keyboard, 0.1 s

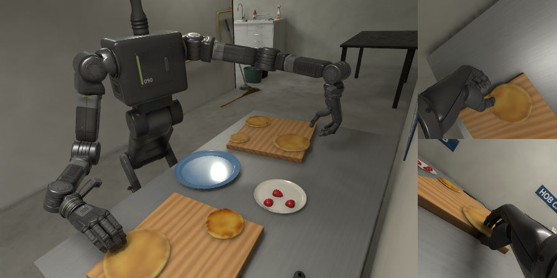R -289 545 474, 52 79 -33, 67 -62 -42, 27, tips 15 26 124, 21 68 125, 4 68 125, -12 63 122, -28 65 109. L 385 474 902, -54 79 30, -69 -61 38, 32, tips 15 -24 124, 21 -70 126, 4 -70 125, -12 -71 122, -27 -73 109. Base. Camera 579, -4 47 88, 100 8 0

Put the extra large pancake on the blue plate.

R> r1 x6 thumb 0 3 0 index 0 -3 0 middle 0 -4 0 ring 0 -2 0 little 0 -3 0
